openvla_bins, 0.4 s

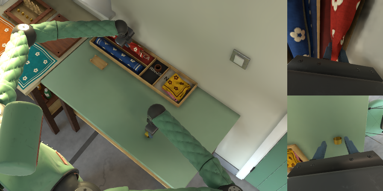R 58 179 1838, -1 47 88, -64 67 -37, 58. L -89 -309 2173, 19 27 94, 65 -76 9, 19. Base. Camera 1809, 0 -47 -88

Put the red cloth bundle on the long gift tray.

128 128 128 128 128 128 134 126 132 133 128 128 128 36 128 128 128
